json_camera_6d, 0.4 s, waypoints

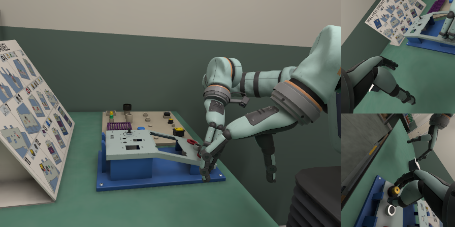R 81 83 583, -31 92 23, -11 21 -97, 32, tips 13 17 105, 19 63 105, 5 62 105. L 102 91 376, -7 95 30, 100 7 1, 81, tips 13 10 103, 17 -88 105, 3 -88 105. Base. Camera 294, 7 -95 -29
{"right": {"position": [0.081, 0.083, 0.583], "rotation": [0.943, 0.329, -0.039, -0.113, 0.206, -0.972], "gripper": 0.032, "thumb": [0.013, 0.017, 0.105], "index": [0.019, 0.063, 0.105], "middle": [0.005, 0.062, 0.105]}, "left": {"position": [0.102, 0.091, 0.376], "rotation": [0.016, -0.296, 0.955, 0.997, 0.072, 0.006], "gripper": 0.081, "thumb": [0.013, 0.010, 0.103], "index": [0.017, -0.088, 0.105], "middle": [0.003, -0.088, 0.105]}, "base": [0.000, 0.000, 0.000]}

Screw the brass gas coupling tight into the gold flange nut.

{"right": {"position": [0.081, 0.083, 0.582], "rotation": [0.718, 0.068, 0.693, 0.626, 0.372, -0.685], "gripper": 0.032, "thumb": [0.013, 0.016, 0.105], "index": [0.020, 0.062, 0.105], "middle": [0.005, 0.062, 0.105]}, "left": {"position": [0.101, 0.091, 0.376], "rotation": [0.009, -0.293, 0.956, 0.998, 0.068, 0.012], "gripper": 0.081, "thumb": [0.013, 0.010, 0.103], "index": [0.017, -0.088, 0.105], "middle": [0.003, -0.088, 0.105]}, "base": [0.000, 0.000, 0.000]}
